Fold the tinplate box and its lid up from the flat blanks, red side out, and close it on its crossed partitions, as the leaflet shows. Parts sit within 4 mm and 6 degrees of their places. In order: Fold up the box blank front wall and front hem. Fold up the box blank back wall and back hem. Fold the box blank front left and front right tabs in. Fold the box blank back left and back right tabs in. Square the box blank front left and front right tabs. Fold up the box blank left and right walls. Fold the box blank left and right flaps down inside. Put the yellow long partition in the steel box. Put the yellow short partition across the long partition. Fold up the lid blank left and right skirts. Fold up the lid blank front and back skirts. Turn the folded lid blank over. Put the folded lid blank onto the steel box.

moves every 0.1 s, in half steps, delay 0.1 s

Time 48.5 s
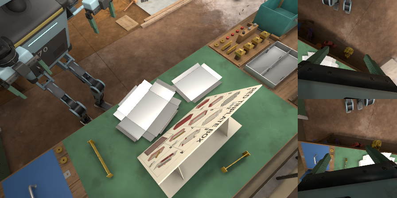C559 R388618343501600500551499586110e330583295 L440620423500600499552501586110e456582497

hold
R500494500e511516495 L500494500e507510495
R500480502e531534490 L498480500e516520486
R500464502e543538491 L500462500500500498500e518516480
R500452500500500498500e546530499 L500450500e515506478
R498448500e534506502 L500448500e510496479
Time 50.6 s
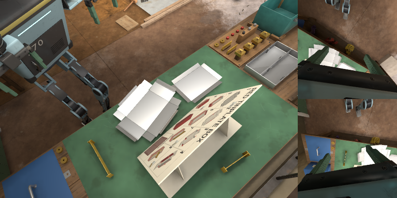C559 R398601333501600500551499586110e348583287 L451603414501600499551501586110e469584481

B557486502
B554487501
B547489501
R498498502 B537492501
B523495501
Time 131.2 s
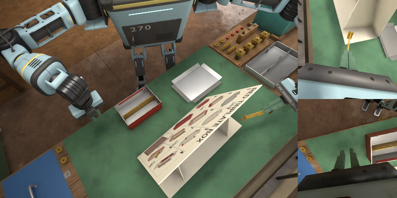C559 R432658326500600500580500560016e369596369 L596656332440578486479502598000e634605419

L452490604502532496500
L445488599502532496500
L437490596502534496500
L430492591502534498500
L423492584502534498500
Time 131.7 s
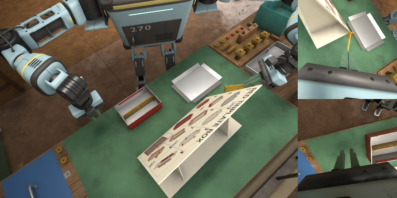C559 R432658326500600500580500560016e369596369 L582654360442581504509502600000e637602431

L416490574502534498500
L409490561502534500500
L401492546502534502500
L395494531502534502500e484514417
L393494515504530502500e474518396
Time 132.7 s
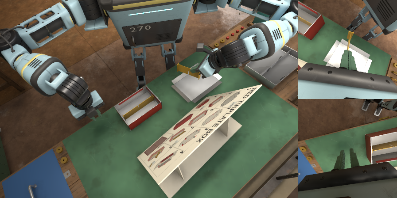C559 R432658326500600500580500560016e369596369 L532651374452580537559498581000e624610395

L404498451505516505500e410512408
L403500449503516506500e405510417
L405500447503516506500
L407502447503516506500
L407502445503514506500
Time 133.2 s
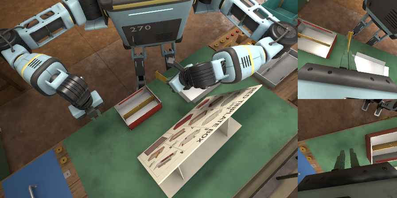C559 R432658326500600500580500560016e369596369 L503650360456575549572498569000e593614367

L409506444503512506500
L410510440503512506500
L417518433500508504500
L430526434500504502500e393496481
L461520456
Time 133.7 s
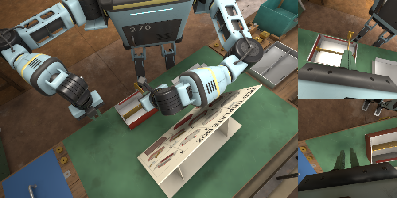C559 R432658326500600500580500560016e369596369 L481653345458572555579499561000e567616359

L488506483
hold
hold
L502502498
hold
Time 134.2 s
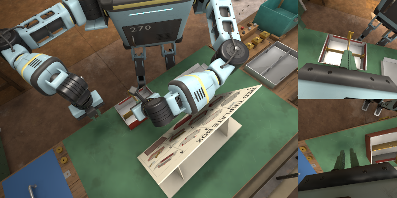C559 R433658326500600500580500560016e369596369 L476655340458572556580500560000e559615358

L500502500
L500506500
L498508500
hold
hold
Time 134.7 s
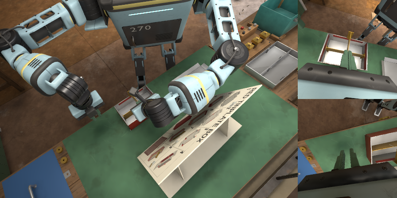C559 R432658326500600500580500560016e369596369 L475656340458572555580500561000e559616358

hold
L502500502
L502502502
L500504502
L500508502
L500510500
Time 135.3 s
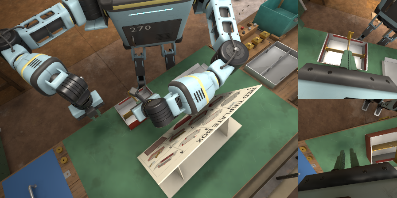C559 R432658326500600500580500560016e369596369 L476657340458572555580500561000e559616358

L500512500
L500512500
L500512500
L500510500
L500510500
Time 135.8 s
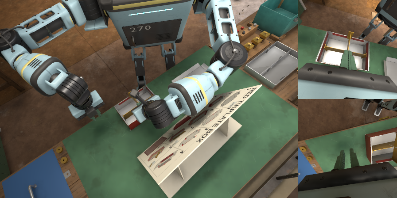C559 R432658326500600500580500560016e369596369 L476660340458572555580500561000e559618358

L500512500
L500512500
L500512500
L500510500
L500510500
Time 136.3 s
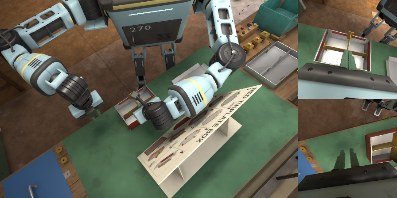C559 R432658326500600500580500560016e369596369 L476663340458572556580500561000e558620359

L500506500
hold
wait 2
L500502500
hold
L500506500
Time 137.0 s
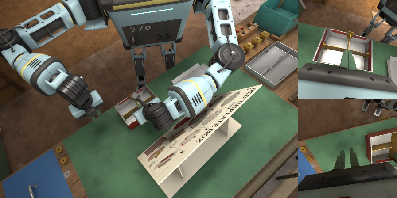C559 R432658326500600500580500560016e369596369 L476664340458572555580500561000e558620359

L500510500
L500512500
L500512500
L500512500
L500512500
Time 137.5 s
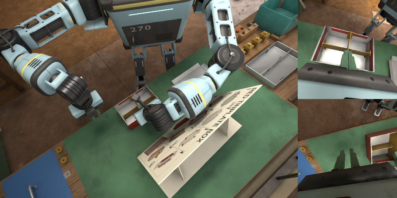C559 R432658326500600500580500560016e369596369 L476667340458572555580500561000e558621359

L500512500
L500512500
L500510500
L500510500
L500510500
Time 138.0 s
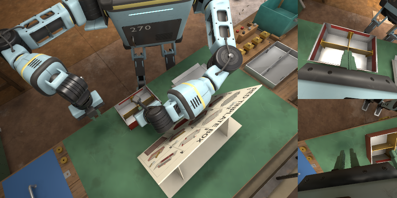C559 R432658326500600500580500560016e369596369 L476670340458572555580500561000e557623360

hold
L500500500
hold
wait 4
L500500500500500500516
hold
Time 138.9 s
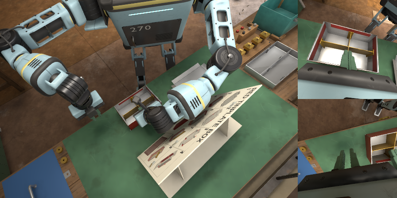C559 R432658326500600500580500560016e369596369 L476671340458572555580500561004e557623360

hold
hold
L500492500
L500464500
L500442500
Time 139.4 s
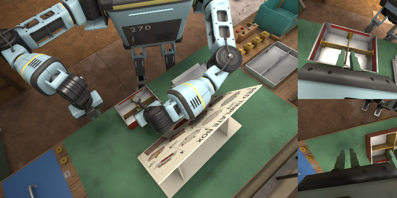C559 R432658326500600500580500560016e369596369 L476669340458572555580500561016e557623360

L500440500
L500454500
L500478500
hold
hold
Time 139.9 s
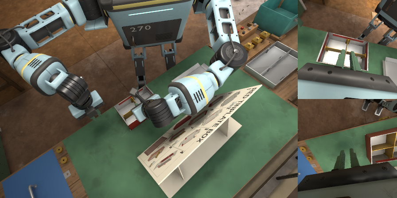C559 R432658326500600500580500560016e369596369 L476658340458572555580500561016e559618358

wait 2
B499498503
B497493509
B494487517
B491482526
B489476533
